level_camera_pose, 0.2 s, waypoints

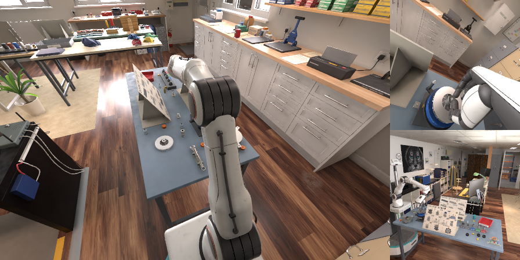R 55 530 711, 1 100 -1, 99 -1 16, 0, tips 24 53 155, 26 80 157, 9 62 94, -14 58 84, -30 58 75. Base. Head -22 45. Camera 689, 0 71 71, 100 0 0
R514632428501600499599499516000t500500500i500500500m500500500r500500500l500500500 B500500500 E500500

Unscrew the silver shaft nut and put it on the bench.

R514632428501600500586499551000t502508496i502491496m500501497r499501497l500500499
